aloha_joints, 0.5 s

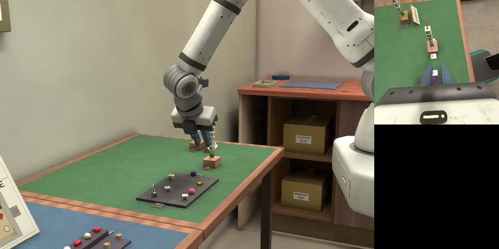R joints -3 36 112 -43 53 -37, 516 -95 104, -16 -55 -82, -96 28 0, 20. Torso joints 572. Base. Camera 358 1130 430, 16 -96 -22, -99 -16 -2
[-0.057, 0.634, 1.960, -0.748, 0.929, -0.653, 0.18, 0.572, 0.000, 0.000, 0.000]

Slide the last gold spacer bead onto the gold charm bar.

[-0.226, 0.765, 1.915, -0.685, 0.914, -0.507, 0.18, 0.573, 0.000, 0.000, 0.000]
